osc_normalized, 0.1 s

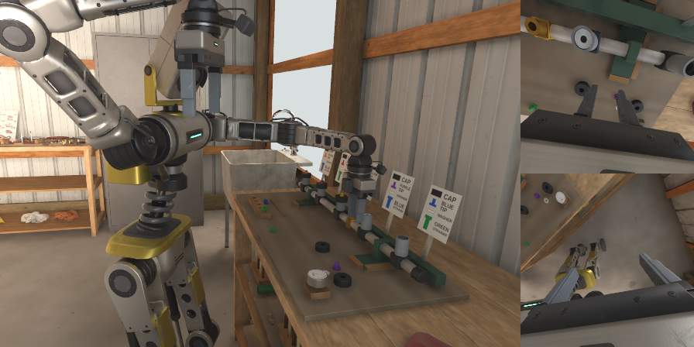R 256 -312 467, 0 0 -100, 0 -100 0, 110. L 567 94 149, 0 0 -100, 42 -91 0, 35. Base. Camera 482 -897 499, -19 95 -23, 98 21 2

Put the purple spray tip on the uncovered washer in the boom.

[0.000, 0.000, 0.000, 0.000, 0.000, 0.000, -1.00, -0.060, -0.109, -0.073, 0.000, 0.000, 0.000, 0.37, 0.000, 0.000, 0.000]
